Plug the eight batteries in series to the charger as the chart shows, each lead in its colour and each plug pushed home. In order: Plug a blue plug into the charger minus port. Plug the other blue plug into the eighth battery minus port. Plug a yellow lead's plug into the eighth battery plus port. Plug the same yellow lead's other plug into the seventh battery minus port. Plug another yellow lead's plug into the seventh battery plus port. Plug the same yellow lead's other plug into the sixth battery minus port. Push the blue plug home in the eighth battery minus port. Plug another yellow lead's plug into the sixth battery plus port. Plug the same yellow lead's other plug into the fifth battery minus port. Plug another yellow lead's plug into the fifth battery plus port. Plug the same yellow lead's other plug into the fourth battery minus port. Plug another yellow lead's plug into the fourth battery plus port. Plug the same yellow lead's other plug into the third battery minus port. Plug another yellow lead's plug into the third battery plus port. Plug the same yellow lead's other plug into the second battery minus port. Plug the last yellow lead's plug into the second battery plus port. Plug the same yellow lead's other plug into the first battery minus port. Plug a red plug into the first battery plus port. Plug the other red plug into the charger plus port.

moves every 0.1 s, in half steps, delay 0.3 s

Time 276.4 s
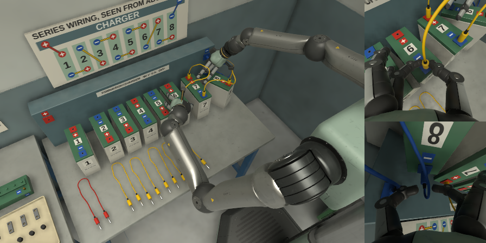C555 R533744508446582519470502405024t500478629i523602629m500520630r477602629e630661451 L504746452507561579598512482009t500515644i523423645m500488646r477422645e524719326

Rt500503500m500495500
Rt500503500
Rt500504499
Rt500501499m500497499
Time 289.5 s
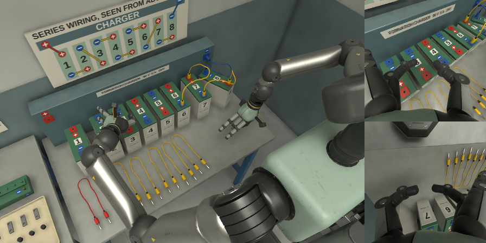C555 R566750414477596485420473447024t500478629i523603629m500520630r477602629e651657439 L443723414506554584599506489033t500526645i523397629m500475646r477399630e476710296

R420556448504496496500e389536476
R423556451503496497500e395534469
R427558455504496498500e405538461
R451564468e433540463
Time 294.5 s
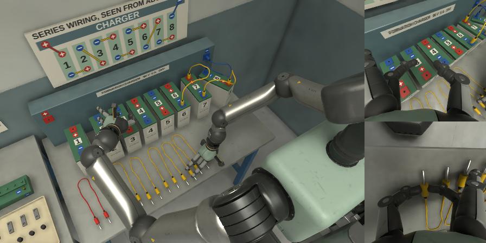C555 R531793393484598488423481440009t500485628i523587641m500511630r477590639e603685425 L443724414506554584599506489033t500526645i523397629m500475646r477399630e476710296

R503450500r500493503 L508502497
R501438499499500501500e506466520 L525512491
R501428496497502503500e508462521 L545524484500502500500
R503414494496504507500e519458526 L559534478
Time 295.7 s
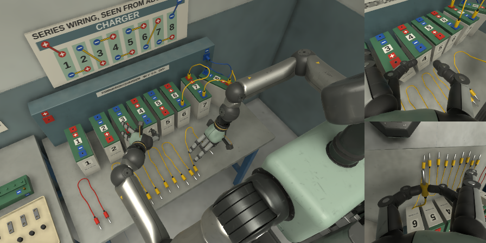C555 R531749390472594482423466446009t500485628i523587642m500511630r477578644e614666436 L468740405508554584599506486033t500526645i523397629m500475646r477399630e493722282

R501390493492504512500e529452510 L577548473
R501396493490504510500 L574548473500502500500
R501402493492504509500 L575546472500504500500
R503420494495502506500 L577546473
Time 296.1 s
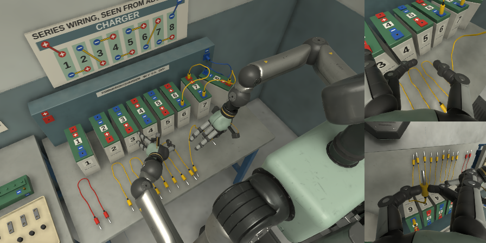C555 R531725389463590478424457451009t500485628i523587642m500511630r477578644e621655439 L485750399510553584599506484033t500526645i523397629m500475646r477399630e506726273

R501432496 L574548473501502501500
R501438496 L570546475501502501500
R500438497 L563538476500502500500
R500440497 L550530481500502500500
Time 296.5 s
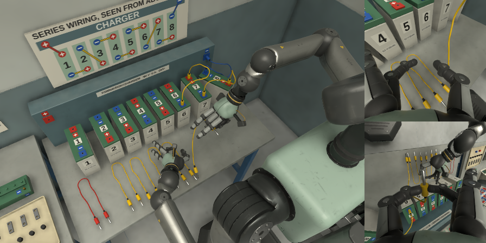C555 R531706388457587474426450455009t500485628i523587642m500511630r477578644e626647440 L501761393512553584598506482033t500526645i523397629m500475646r477399630e521728264

R503442500 L532520486
R503452506 L514508494
R503468514
R504494523e519492504
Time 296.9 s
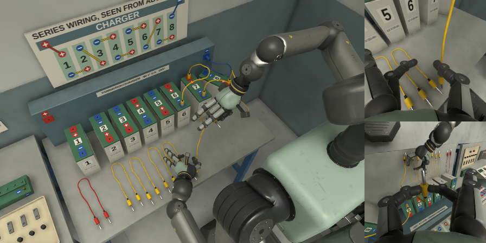C555 R531693387457587474426450455009t500485628i523587642m500511630r477578644e625639440 L513768389513553584598507481033t500526645i523397629m500475646r477399630e532727258

R505510524e519502504
R506510514
hold
L503498497
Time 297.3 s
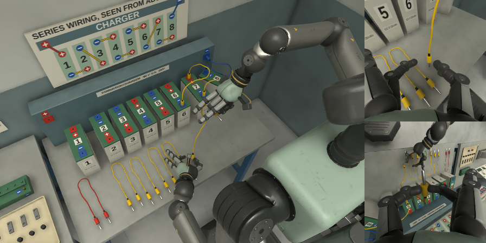C555 R531688391457587474426450455009t500485628i523587642m500511630r477578644e627635440 L513769388513553584598507481033t500526645i523397629m500475646r477399630e534727258

R500498497
hold
hold
hold
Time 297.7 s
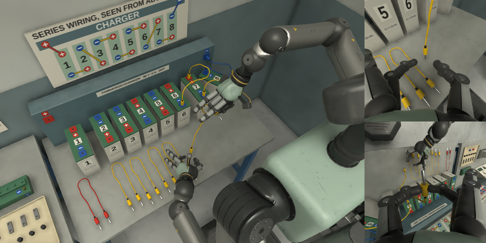C555 R531689392457587474426450455009t500485628i523587641m500511630r477578644e629636440 L514769388513553584598507481033t500526645i523397629m500475646r477399630e534727258

hold
hold
hold
hold
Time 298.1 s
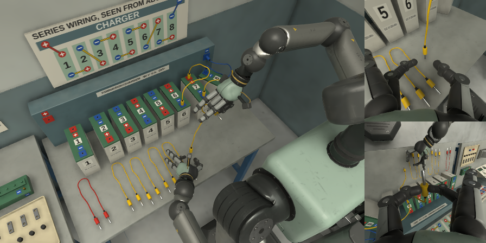C555 R531689393457587474426450455009t500485628i523587641m500511630r477578644e629636440 L514769388513553584598507481033t500526645i523397629m500475646r477399630e534727258

hold
L502500513490500502500
L504500525477498504500
L506500538466496504500
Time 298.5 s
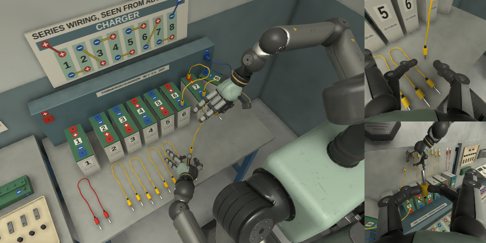C555 R531689393457587474426450455009t500485628i523587641m500511630r477578644e629636440 L514769388513553584598507481033t500526645i523397629m500475646r477399630e534727258

L509502544462496506500
L507504545463496504500
L507510539469498504500
L506518532480498504500
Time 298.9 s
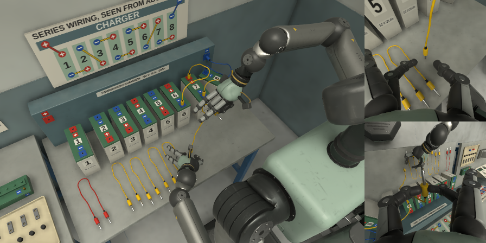C555 R531689392457587474426450455009t500485628i523587641m500511630r477578644e628636440 L514770394510567573598506481033t500526645i523397629m500475646r477399630e531729265

L505524527
L503518514
hold
hold
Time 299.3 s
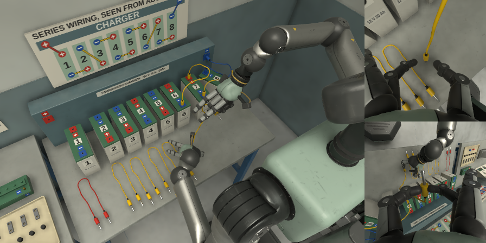C555 R531689393457587474426450455009t500485628i523587641m500511630r477578644e628636440 L516774402507580559598505482033t500526645i523397629m500475646r477399630e526733282

hold
hold
hold
L500498500
